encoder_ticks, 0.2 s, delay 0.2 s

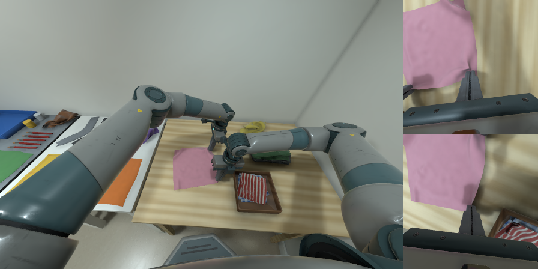R joints 67 43 -93 129 66 -74 85, 424 -126 23, -1 20 -98, 3 -98 -20, 2. L joints 89 -15 -122 59 -77 74 159, 614 -118 23, 0 21 -98, 100 -4 -1, 2. Torso joints 734. Base. Camera 136 -11 659, 68 -8 -73, -11 -99 0
2809,2540,986,3517,2795,1201,3016,2,3063,1881,657,2724,1168,2884,3859,2,734,0,0,2048

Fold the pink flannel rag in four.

2809,2539,986,3516,2796,1201,3016,26,3062,1880,657,2721,1169,2886,3857,26,734,0,0,2048
